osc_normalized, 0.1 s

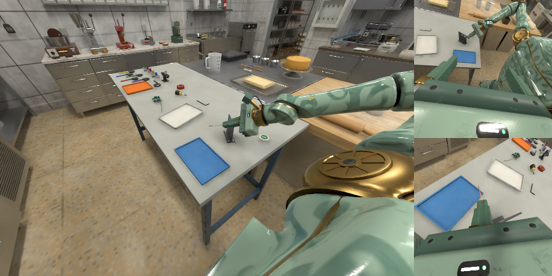R 422 -409 145, 79 27 -55, 55 -70 46, 0. L 442 56 451, -26 -83 -50, -96 28 5, 110. Camera 139 -56 474, 56 -50 -67, -67 -75 0

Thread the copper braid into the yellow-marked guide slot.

[-0.040, -0.115, 0.002, -0.073, -0.092, 0.006, 0.97, 0.000, 0.000, 0.000, 0.000, 0.000, 0.000, -1.00]
